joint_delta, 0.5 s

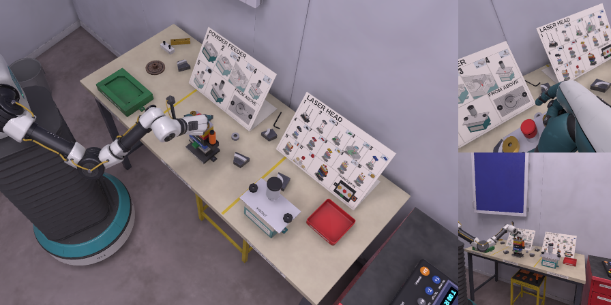R joints 39 35 86 49 -69 46, 642 -377 248, 36 65 -67, 87 -49 -1, 54, tips 15 -1 124, 15 94 125, 7 43 74, -10 41 66, -21 39 59. Torso joints 390. Base. Camera 272 -1307 1503, 26 48 -84, 88 -48 0

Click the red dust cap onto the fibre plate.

R508649505649482500501t500499500i500500500m500500499r500499500l500500500 B500500500
